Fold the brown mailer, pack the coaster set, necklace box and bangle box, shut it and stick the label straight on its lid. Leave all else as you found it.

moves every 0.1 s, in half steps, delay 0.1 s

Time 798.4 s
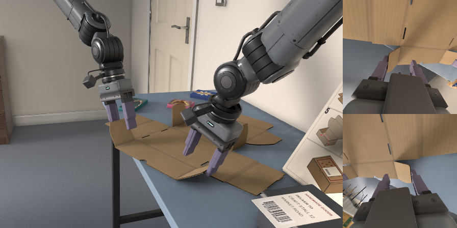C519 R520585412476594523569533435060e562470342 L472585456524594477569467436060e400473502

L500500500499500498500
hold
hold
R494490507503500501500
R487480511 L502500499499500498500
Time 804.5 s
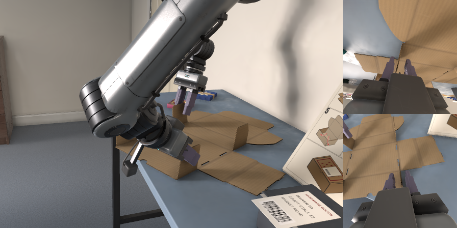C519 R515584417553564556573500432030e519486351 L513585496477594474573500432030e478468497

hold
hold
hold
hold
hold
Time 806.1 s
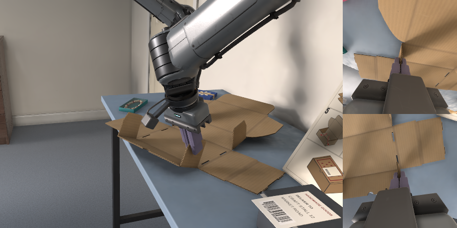C519 R519581421524594525573500432006e542480345 L510583494494600494574501433007e450475508

R514500518475502525500 L493496492512502487500
R514502518475502525500 L493496492511502489500
R515504518475502525500 L494498490511504489500
R515506518475504523500 L494498490513504489500
R515510516475504523500 L492498490513504489500
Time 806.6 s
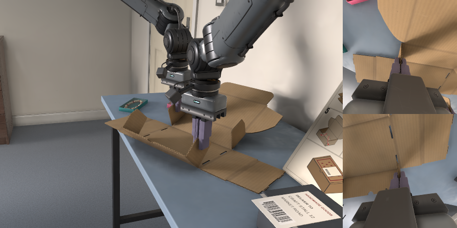C519 R523581425500600500574500433006e532483346 L509582492506600507574500433007e439476510

R514512514475504523500 L494500490512506487500
R511514513475504523500 L494500490512504487500
R509514512475502525500 L494500490513504489500
R508516510475502525500 L494500490513504489500
R506518509475502523500 L494500490513504489500
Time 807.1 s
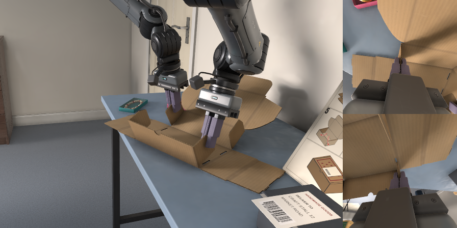C519 R527582428477594475573500432006e515489370 L507581491518596520574500433007e433474512

R498510501490500508500 L494500490515504488500e511492513
R490502491513500489500e500502455 L494500490515504488500
R486498486525502477500 L493502488515504488500
R486496486527502475500 L496502489515504488500
R485498489527502476500 L496502491515504488500
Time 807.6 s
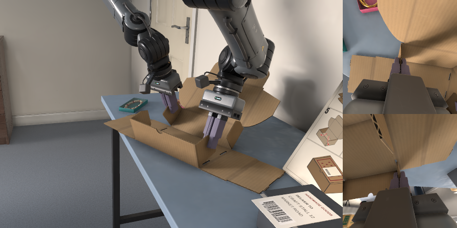C519 R527583429477594474573499432006e516490372 L505581489529590531574499433007e435473515

R485498489527500476500 L494502491515504490500
R483498489529500476500 L494502491515504490500
R483498489530502478511 L497502493516504487500
R486500492520502486500 L498504494513504490500
R492500497
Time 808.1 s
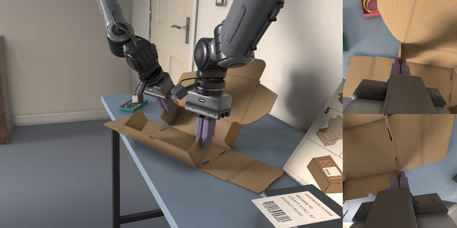C519 R523581425500600499573499432006e533483347 L503581487540582542574499433007e442474513

hold
hold
L503500501
hold
R506480504
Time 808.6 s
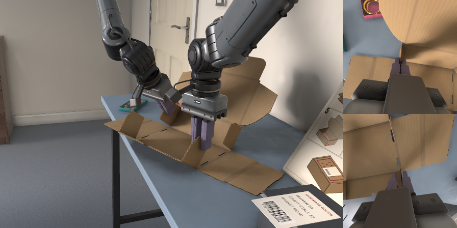C519 R522581425502600502573500432017e536482346 L503581486541580543573499432006e443474512

R513450510498500501482
R530450527
R547470548499500503500
R557484564
R557488564498500501500
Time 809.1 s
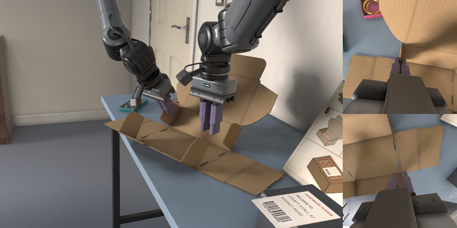C519 R529572431501600502573500432017e531484347 L503581486541580543573500431006e443474512

R559494563
R558502561498500501500
R540508542
R515512518
R502514499e516498507
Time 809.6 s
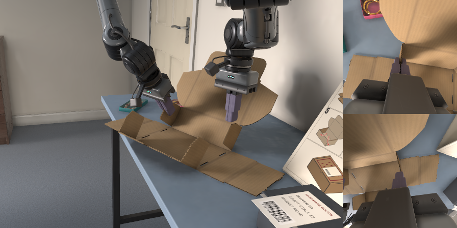C519 R544571447500600500573500432000e529488364 L503581486541580543573500431006e443474512

R499512498
R502508499
R500508500
hold
hold
L500500500500500500511
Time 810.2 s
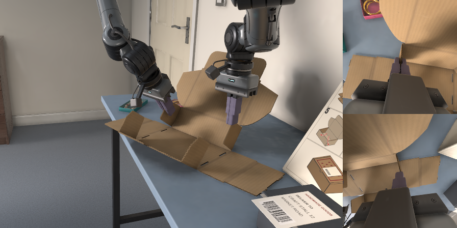C519 R544573447500600500573500432000e531488365 L503581486541580543573500432006e443474512

hold
hold
hold
hold
hold
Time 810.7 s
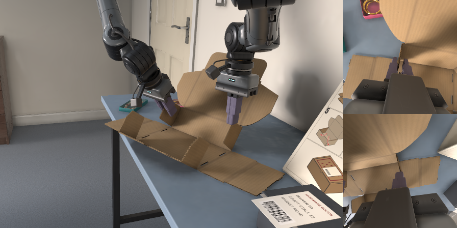C519 R544573447500600500573500432000e531488366 L504581486541580543573500432017e443474512

L494490496497500503500
L480462482487500511500
L469444469479500519500
L461458460476500522500e431488521
R496508495 L453478452476500522500e428502496
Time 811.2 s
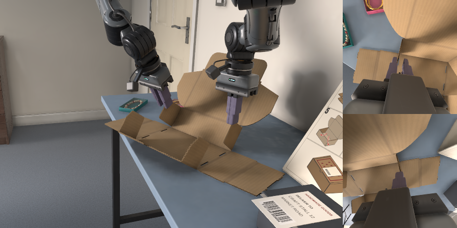C519 R544573447500600500573500432000e531488366 L499573481532588534573500432017e436471517

R490512487 L452486448475500523500e422512477
R484516481 L450488449475500525483
R481516479 L451490451476500522500
R481516479 L450496449475500523500
R480518478 L450504449475500525500e456528431
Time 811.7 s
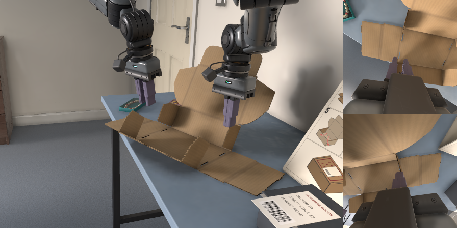C519 R542574445500600500573500432000e531488363 L486569467512598512573499432017e416474510

R480518478 L455512456478500521500
R483520479 L475514475487500511500
R484522481 L493514494
R484522481 L501514502
R488522485 L503512503
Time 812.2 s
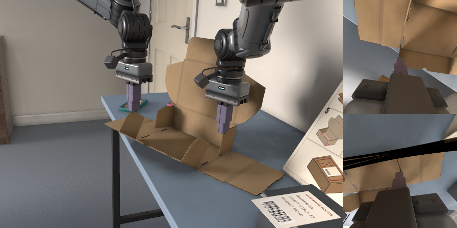C519 R537577440501600500573500432000e531487359 L478572460500600500573500432000e409479498

R494516491 L511508513
L520508522
L524510527
L523514525
L520516524
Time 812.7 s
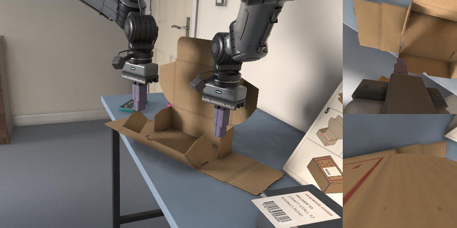C519 R535579438500600500573500432000e531487357 L483573465500600500573499432000e413480498

L518518523
L518518523
L519518521
L519522521
L516524519
